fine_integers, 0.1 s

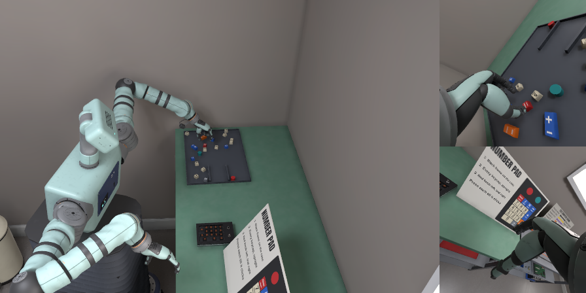R 420 -281 224, 0 0 -100, 100 0 0, 81, tips 13 -10 103, 18 89 104, 3 90 105. L 353 581 55, 6 1 -100, -99 -12 -6, 21, tips 13 -16 104, 13 -62 105, 5 -37 63. Camera 722 -985 1331, -14 76 -63, 98 21 3
42002,-28140,22389,-22204,-22210,45,8060,1260,-1037,10329,1783,8901,10427,339,8963,10528,35296,58127,5465,-23162,20567,-599,2108,1266,-1586,10445,1304,-6229,10518,547,-3678,6274

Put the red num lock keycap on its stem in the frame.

41986,-28137,22394,-22215,-22191,34,8060,1258,-1031,10331,1784,8896,10429,337,8961,10529,35269,58177,5329,-23031,20725,-599,2015,1271,-1820,10447,1304,-6039,10519,548,-3676,6301
